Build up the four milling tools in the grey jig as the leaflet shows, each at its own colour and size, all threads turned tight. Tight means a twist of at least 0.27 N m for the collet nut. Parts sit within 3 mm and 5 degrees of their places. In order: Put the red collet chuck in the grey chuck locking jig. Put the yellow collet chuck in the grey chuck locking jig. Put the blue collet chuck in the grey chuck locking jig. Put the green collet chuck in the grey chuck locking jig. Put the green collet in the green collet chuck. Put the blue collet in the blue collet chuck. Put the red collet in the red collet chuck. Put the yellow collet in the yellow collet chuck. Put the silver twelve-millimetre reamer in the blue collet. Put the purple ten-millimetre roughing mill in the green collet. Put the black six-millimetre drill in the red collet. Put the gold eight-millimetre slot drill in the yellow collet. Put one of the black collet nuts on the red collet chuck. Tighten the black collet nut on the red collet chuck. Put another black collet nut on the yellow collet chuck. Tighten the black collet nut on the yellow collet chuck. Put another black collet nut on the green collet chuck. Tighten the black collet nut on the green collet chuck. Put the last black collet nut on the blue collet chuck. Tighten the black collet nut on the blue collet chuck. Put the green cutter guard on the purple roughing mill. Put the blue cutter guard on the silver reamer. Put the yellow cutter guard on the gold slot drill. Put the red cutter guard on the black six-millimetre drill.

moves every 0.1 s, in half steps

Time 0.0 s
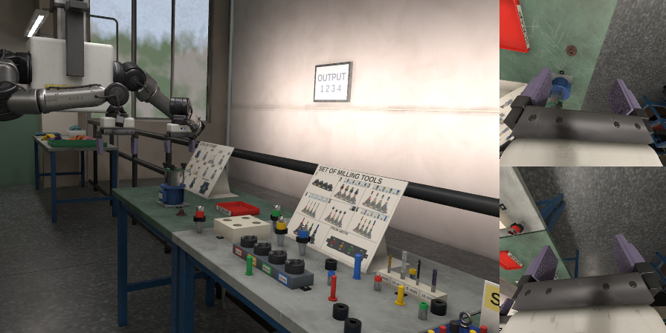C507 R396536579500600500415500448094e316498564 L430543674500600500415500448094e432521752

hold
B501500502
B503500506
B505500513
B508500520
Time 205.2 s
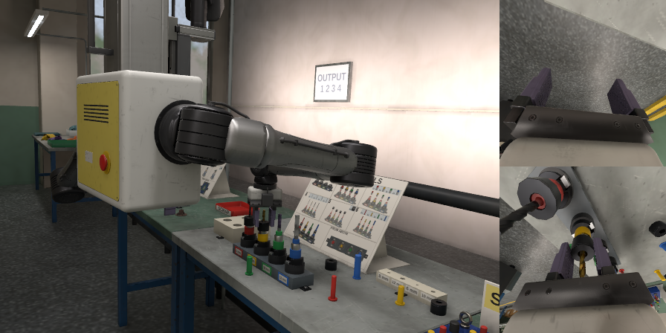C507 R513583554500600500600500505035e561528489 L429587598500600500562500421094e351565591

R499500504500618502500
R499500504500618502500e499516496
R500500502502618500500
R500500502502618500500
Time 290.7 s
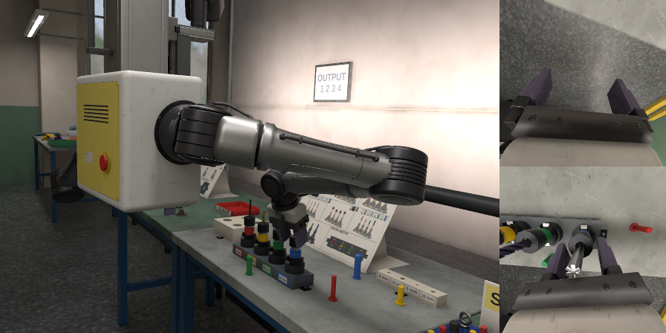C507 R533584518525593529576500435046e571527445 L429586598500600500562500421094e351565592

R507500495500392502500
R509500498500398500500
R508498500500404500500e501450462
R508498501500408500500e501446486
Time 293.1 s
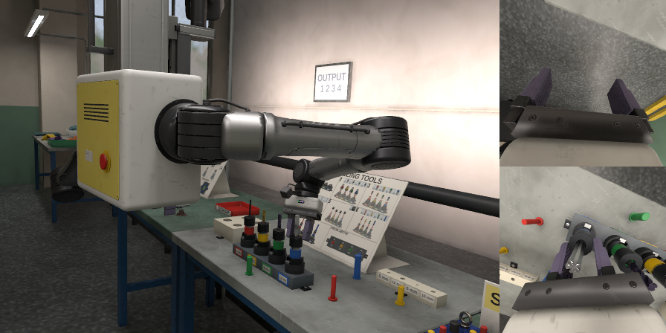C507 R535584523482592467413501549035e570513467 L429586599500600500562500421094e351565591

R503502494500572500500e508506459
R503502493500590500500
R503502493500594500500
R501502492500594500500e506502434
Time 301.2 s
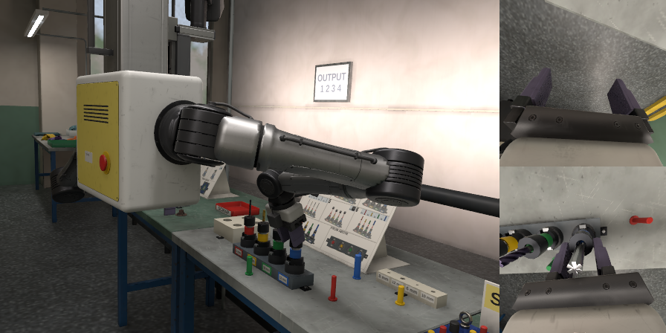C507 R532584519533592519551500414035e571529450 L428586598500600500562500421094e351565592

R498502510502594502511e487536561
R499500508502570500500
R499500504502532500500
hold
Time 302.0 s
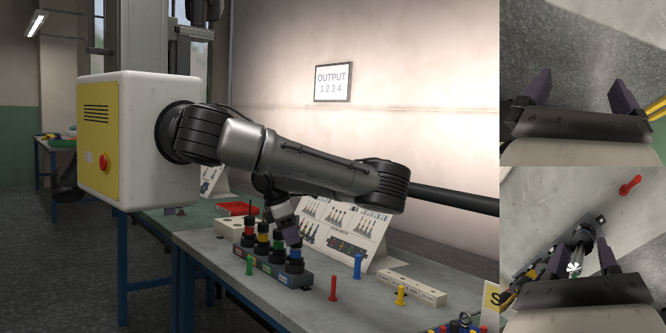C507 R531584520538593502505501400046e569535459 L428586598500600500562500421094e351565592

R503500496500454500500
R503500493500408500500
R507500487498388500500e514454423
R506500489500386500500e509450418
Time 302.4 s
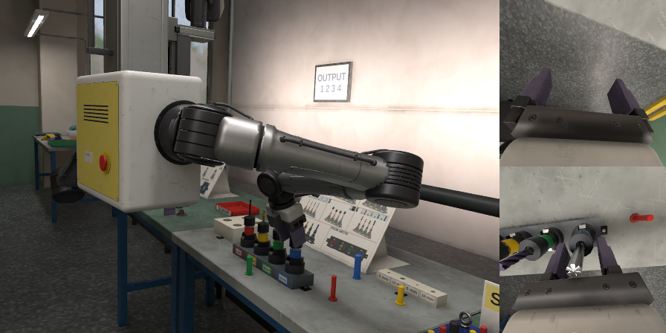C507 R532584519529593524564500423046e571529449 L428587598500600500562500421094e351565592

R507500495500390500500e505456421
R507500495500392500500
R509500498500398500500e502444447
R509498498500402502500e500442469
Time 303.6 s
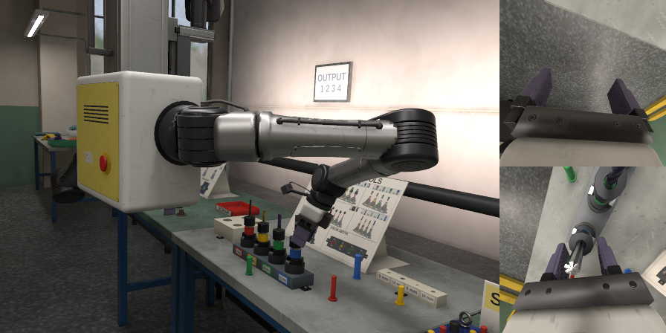C507 R537584520464593512532501595046e572510440 L429587598500600500562500421094e351565592

R500500510500390500500
R498500510500388500500
R498500510500388500500e495500579
R496500509500386500500e493494582
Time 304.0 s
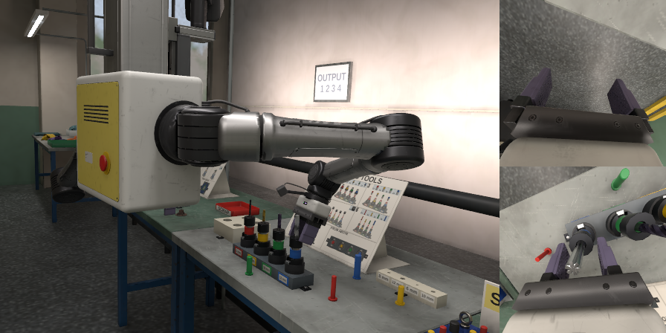C507 R536584522467593481452501588046e572512455 L428586598500600500562500421094e351565592

R495500507500386500500e490494575
R493500505500398500477e488494565
R495500503500440500500
R500500502500478500500
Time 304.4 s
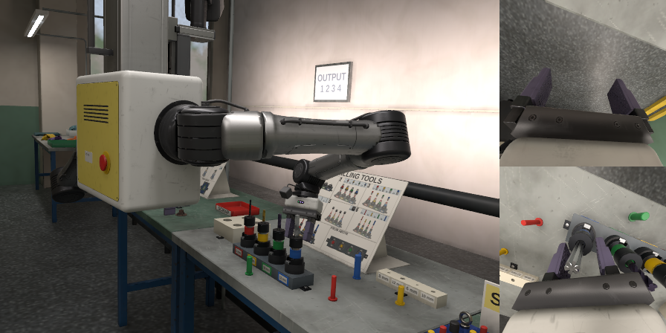C507 R535584523483592466411500546037e570510468 L428586599500600500562500421094e351565592

R502500498
hold
hold
R502500498500510500500
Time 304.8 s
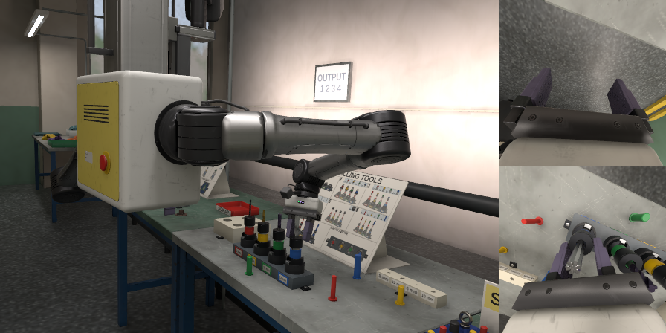C507 R535584523483592466411500546035e570510468 L428586599500600500562500421094e351565592

R503500496500544500500
R505500495500576500500e510506457
R505500493500590500500
R505500493500594500500
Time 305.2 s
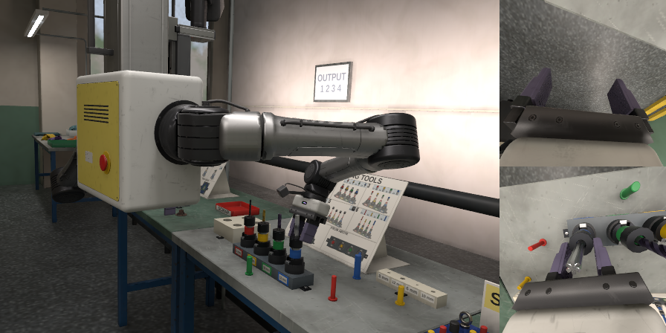C507 R536584522467593481449500586035e572511459 L429586598500600500562500421094e351565592

R503500493498594500500e508498436
R501500492498594500500e503494440
R500500492498594500500e502494437
R500500492498592500500e501496441
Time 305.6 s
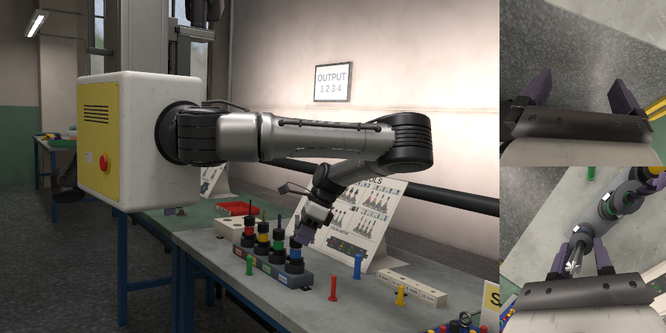C507 R537584520463593506517500599035e573511445 L429587598500600500562500421094e351565592

R497500493498592500500e498494447
R497500493498592500500
R495500495500590500500
R495500495500588502500
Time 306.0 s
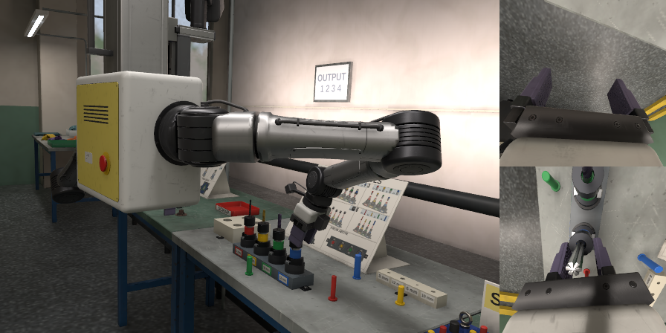C507 R536584518475593528574499567035e572510435 L428587598500600500562500421094e351565592

R494500497500586502500
R494500499500586502500
R494500499499586504500
R494500501499588504500
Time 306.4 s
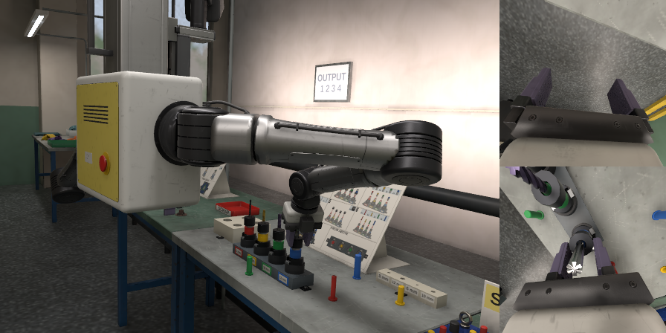C507 R534584518497592538600500509035e571515431 L428587598500600500562500421094e351565592

R493500503500590502500
R493500503500592502500
R493500505500594502500
R493502505502594502500e498536563
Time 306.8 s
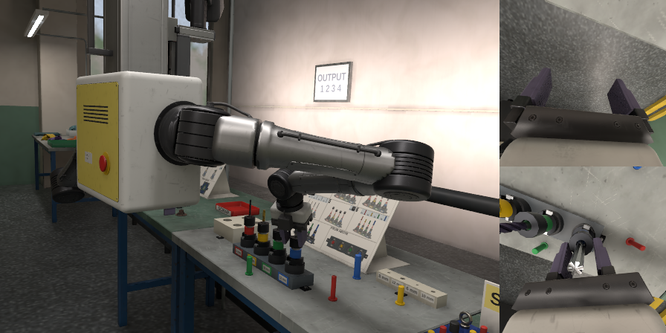C507 R533584518522593531583499444035e571524439 L428586598500600500562500421094e351565592

R495502507502594502500
R497502507502594502500
R497502507502594502500e489534567
R498502510502594502511e489532561
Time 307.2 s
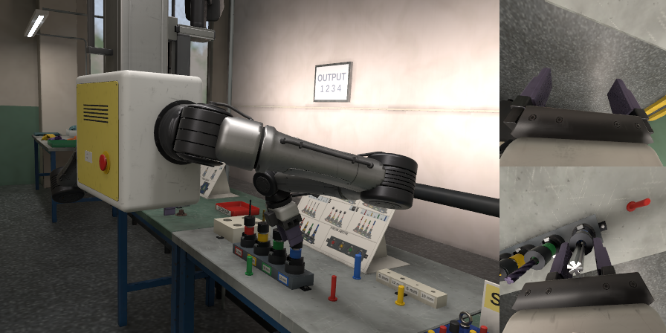C507 R532584520537592510527499404035e570531454 L428587598500600500562500421094e351565592

R499502508502570500500e490526541
R499502504502532500500
hold
hold
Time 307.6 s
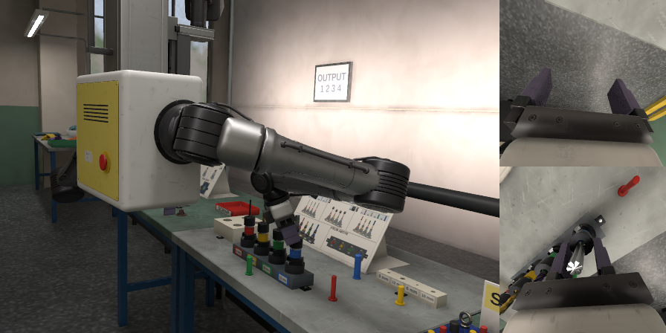C507 R531584520538592501504500400035e569534460 L428587598500600500562500421094e351565592

hold
hold
hold
hold
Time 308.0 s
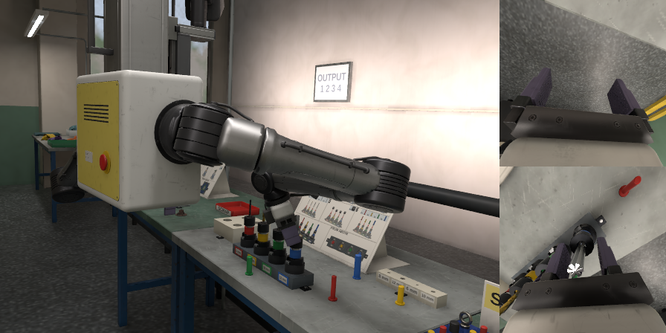C507 R532584520538592502504500400046e569534459 L429587598500600500562500421094e351565592

hold
R501500496500460502500
R501500494500420502500
R504500491500404500500e514462435
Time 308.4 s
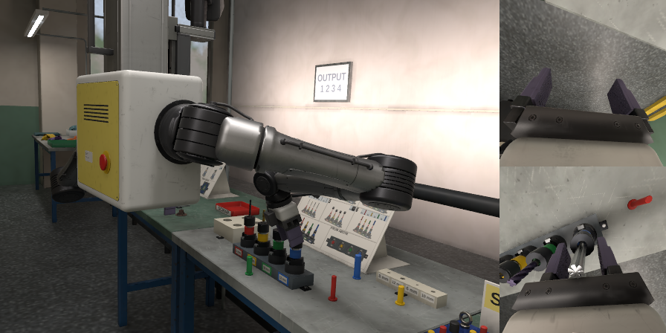C507 R532584520534593516541500409046e570532454 L428586599500600500562500421094e351565592

R504500491500404500500e511460431
R505498493500404500500e508460424
R505498495502410500477e503462431
R503500496502444500500
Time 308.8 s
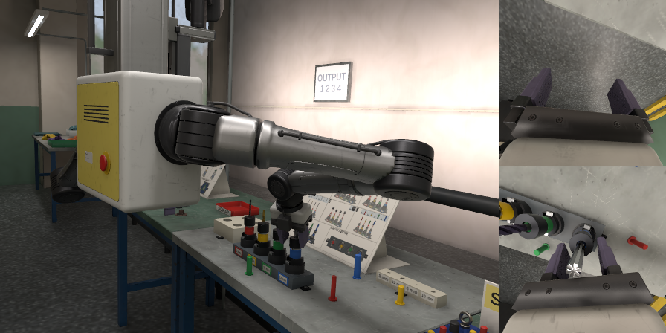C507 R533584518517592534588501453045e572523439 L429587598500600500562500421094e351565592

R502500498500480500500
hold
hold
hold
R502500502500504500500
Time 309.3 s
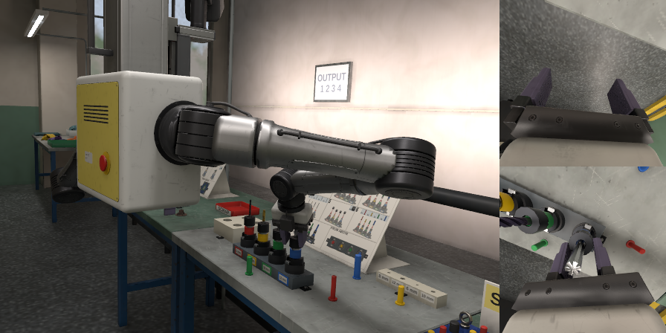C507 R533584518516593534590501457035e571522437 L428587598500600500562500421094e351565592

R499500504500528500500
R497500504500554500500
R497500506500566500500
R497500506500568500500e496524554
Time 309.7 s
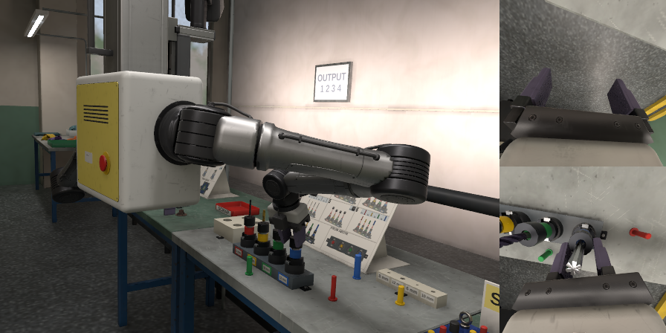C507 R532584518526593527572500431035e571527444 L428586598500600500562500421094e351565592

R497500506502570500500
R499500508502570500500
R499502506500572500500
R499502506498572500500e491524549
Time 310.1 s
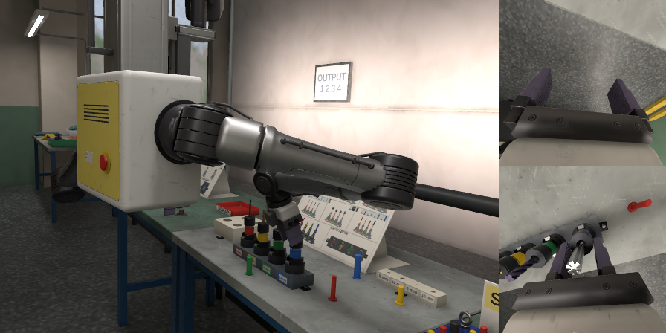C507 R532584520536592512531500405036e570532454 L428587598500600500562500421094e351565592

R499502506500570500500e492516545
R501502506500564500510e494500542
R502504502500540500500e500490524
R504504501500516500500
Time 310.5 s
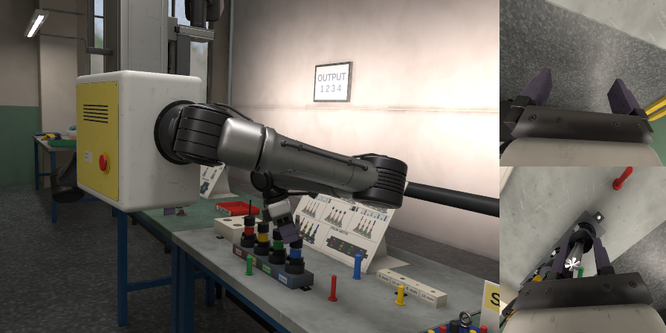C507 R531583521538593496490500401034e569532463 L428586599500600500562500421094e351565592

hold
hold
hold
hold
hold
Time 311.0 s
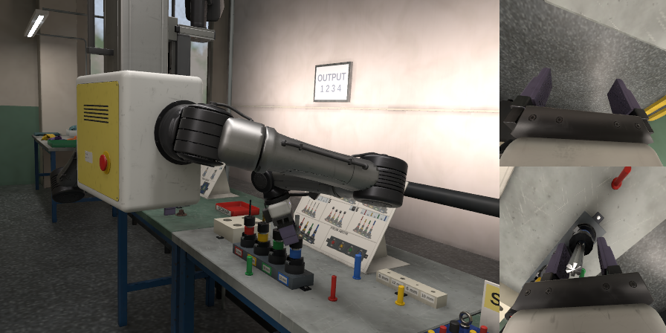C507 R531584521538593495488500401046e569532463 L428586598500600500562500421094e351565592

R500488500
R500472500
R500446500e511444506
R500426500e514408511
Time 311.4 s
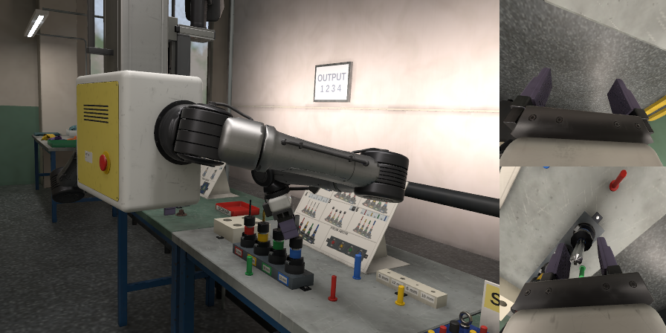C507 R531578521537593495487500401046e570527463 L428586598500600500562500421094e351565592

R502418500e508404512
R500424500e504412509
R493438503500498500500e498418510
R485454505500494500494e498444512
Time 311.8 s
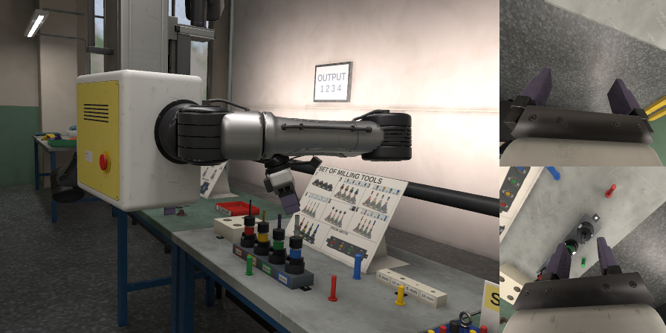C507 R531562521538592496488500401046e571508466 L428587598500600500562500421094e351565592

R461466511500486500500
R438476517500478500500
R429490519500474500500e475466569
R431498520500474502500e473462566
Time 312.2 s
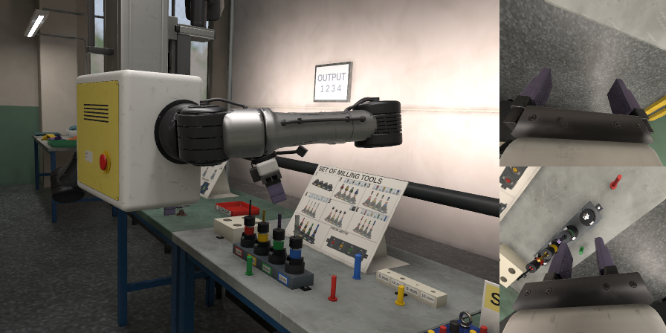C507 R520557524538592501502500400040e567501476 L428587598500600500562500421094e351565591

R442510518500474502500e475486558
R448524515500472500500
R453542512500468500500
R459560511500466502500
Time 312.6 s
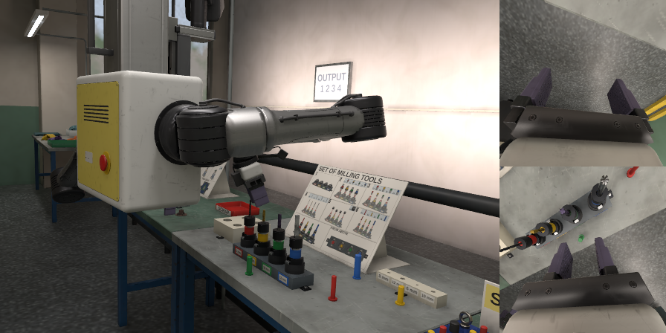C507 R508562527537592509524500403040e563502488 L428586598500600500562500421094e351565592

R470576511500462502500
R476588510500460500500e490554521 Le498500500
R482590507502462500500e494560509
R487582504502468500500e501566496
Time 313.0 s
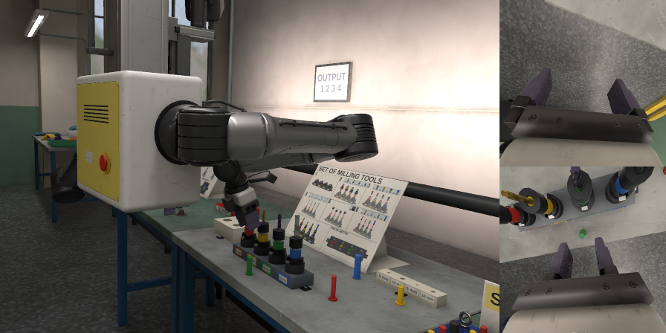C507 R503580529533593519550500413040e561514492 L428586599500600500562500421094e351565592

R494570501500476500500e499556494
R498556500500484500500e497540495
R500540502500492500500e498524498
R498528500500496502500e498514500
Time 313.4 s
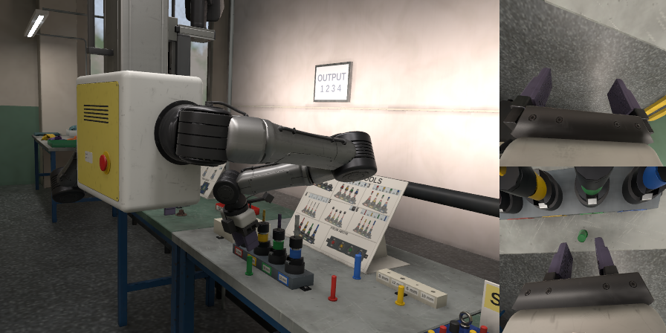C507 R502592530530593523561500420040e560524491 L428586598500600500562500421094e351565592

R498518500e498510500
R500508500
R502502500
hold
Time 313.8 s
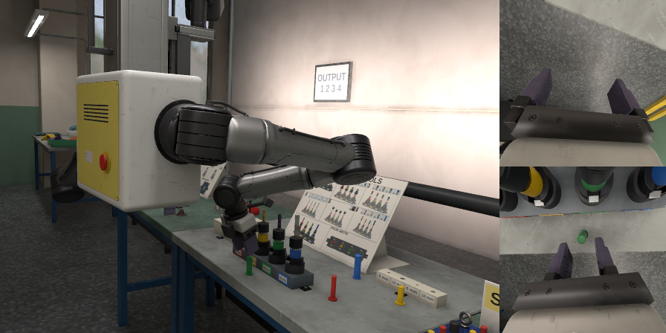C507 R502595530529593523561500421040e560525491 L428586598500600500562500421094e351565592

R500500500
hold
R500502500
R500508502
R500516502
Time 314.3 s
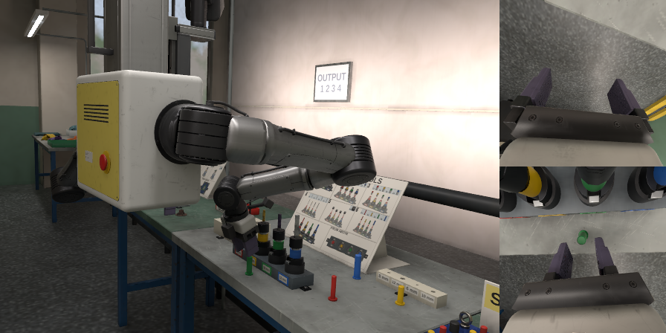C507 R502596530529593523561500421040e560525491 L429587598500600500562500421094e351565592

R498530502
R500540502
R500538502500500498500
R500532500
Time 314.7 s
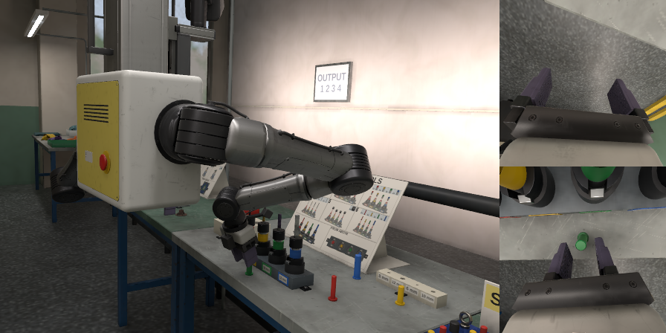C507 R501604530530593523561500421040e559531491 L428586598500600500562500421094e351565592

R500522500e495512503
R500514500e497504504
hold
hold
R500500500500500500469
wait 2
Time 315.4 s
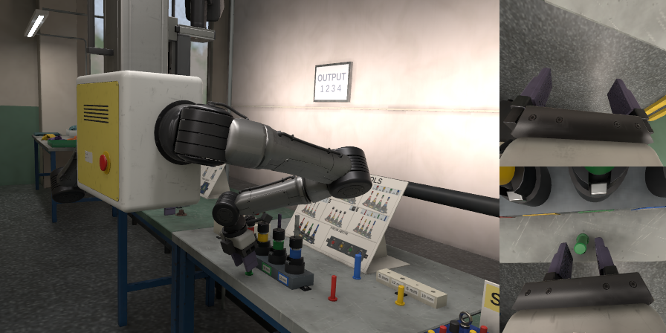C507 R501606530530593523561500421040e558533492 L428586598500600500562500421094e351565592

hold
hold
hold
hold
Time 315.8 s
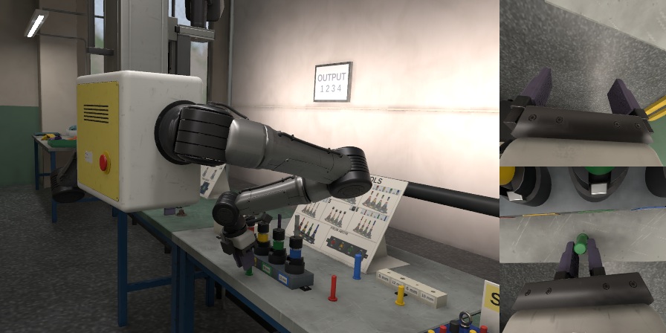C507 R501606530530593523561500421016e558533492 L428586598500600500562500421094e351565592

hold
hold
hold
R500488500
R500470500
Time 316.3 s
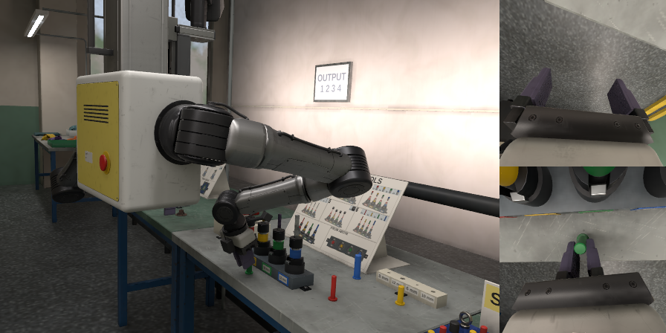C507 R501604530530593523561500421015e558532492 L428586598500600500562500421094e351565592

R500442500
R502418500e512442500
R504396501e514422499
R506384501e513414494
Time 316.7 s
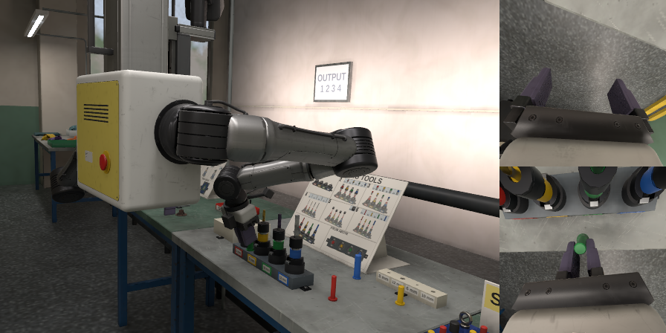C507 R502585530530593523561500421015e560521491 L428586598500600500562500421094e351565591

R510382502e513410486 Le502500502
R513388505e512410480
R519400508
R523418506
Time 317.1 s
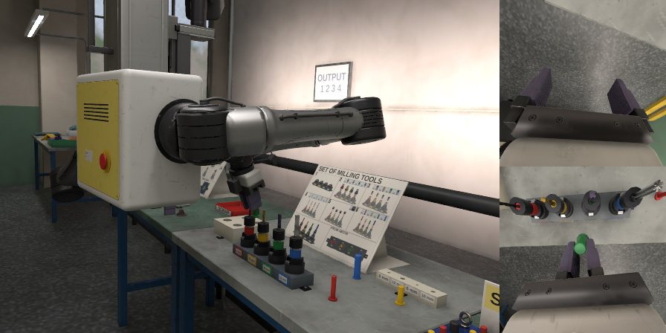C507 R505562531530593523561500421015e563502487 L428586599500600500562500421094e351564591

R529440507
R535458511
R544478514
R552496516
